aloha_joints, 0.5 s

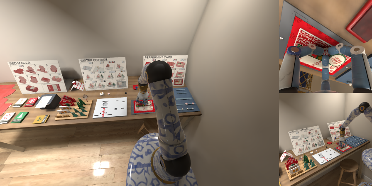R joints -13 39 -5 104 3 39 95, 514 68 17, -3 -3 -100, 4 -100 3, 12, tips 0 -13 132, 13 7 132, -12 7 133. Torso joints 505. Base. Head -5 49. Camera 18 144 727, 65 -6 -76, -9 -100 0
[-0.227, 0.685, -0.084, 1.807, 0.044, 0.681, 1.658, 0.09, 0.000, -0.013, 0.132, 0.013, 0.007, 0.132, -0.012, 0.007, 0.133, 0.505, 0.000, 0.000, 0.000, -0.086, 0.858]

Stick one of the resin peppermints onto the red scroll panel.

[-0.227, 0.689, -0.083, 1.808, 0.045, 0.676, 1.658, 0.11, 0.000, -0.015, 0.132, 0.014, 0.007, 0.132, -0.013, 0.008, 0.133, 0.505, 0.000, 0.000, 0.000, -0.086, 0.858]
